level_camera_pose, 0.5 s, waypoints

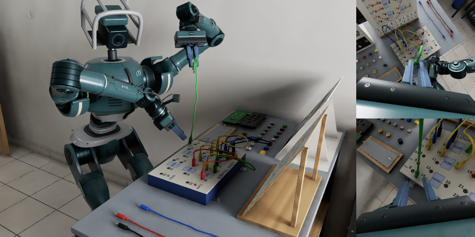R 16 504 1144, 64 75 15, 24 -1 -97, 33. L 58 238 1184, 13 83 -54, -97 0 -23, 11. Base. Camera 600, 0 36 93, 100 0 0
R504626536564575515524499403033 L514560546513583446403500477011 B500500500

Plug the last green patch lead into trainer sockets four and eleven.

R510631536564576515523499403033 L515560546513583446403500477000
